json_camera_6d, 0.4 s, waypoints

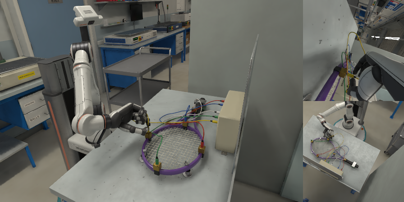R -6 121 930, 96 29 -2, 16 -49 85, 5, tips 24 48 154, 25 86 157, 9 61 105, -14 57 94, -30 55 84. Base. Camera 619, -5 -90 -44
{"arm": {"position": [-0.006, 0.121, 0.930], "rotation": [-0.242, 0.819, 0.521, 0.165, -0.494, 0.854], "gripper": 0.005, "thumb": [0.024, 0.048, 0.154], "index": [0.025, 0.086, 0.157], "middle": [0.009, 0.061, 0.105], "ring": [-0.014, 0.057, 0.094], "little": [-0.030, 0.055, 0.084]}, "base": [0.000, 0.000, 0.000]}

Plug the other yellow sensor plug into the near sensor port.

{"arm": {"position": [-0.005, 0.117, 0.927], "rotation": [-0.239, 0.820, 0.520, 0.165, -0.493, 0.854], "gripper": 0.000, "thumb": [0.024, 0.054, 0.154], "index": [0.026, 0.078, 0.157], "middle": [0.009, 0.061, 0.105], "ring": [-0.014, 0.056, 0.093], "little": [-0.030, 0.055, 0.084]}, "base": [0.000, 0.000, 0.000]}
